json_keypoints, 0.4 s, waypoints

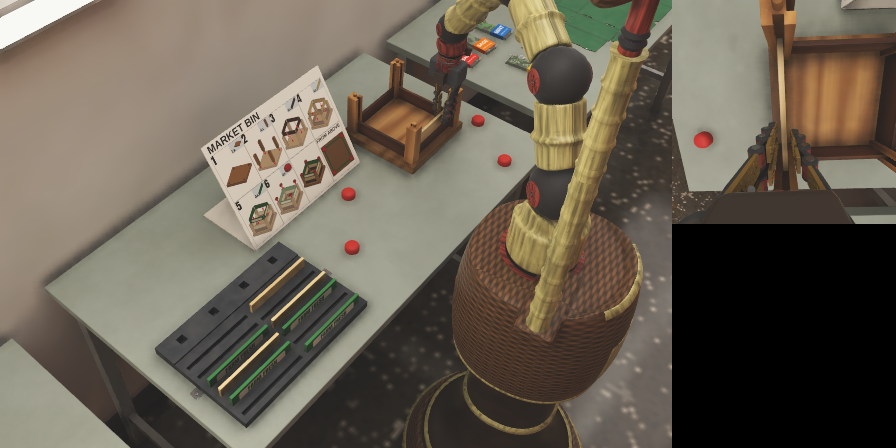R 461 -435 923, 0 0 -100, 99 -15 0, 20. Base. Camera -118 1140 2306, 34 -57 -75, -86 -50 0
{"arm": {"points": [461.6, -435.2, 1043.3, 441.6, -432.4, 923.3, 481.1, -438.3, 923.3]}, "base": [0.0, 0.0, 0.000]}

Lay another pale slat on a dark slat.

{"arm": {"points": [462.0, -429.4, 1107.8, 442.1, -426.7, 987.8, 481.5, -432.6, 987.7]}, "base": [0.1, 0.0, 0.000]}
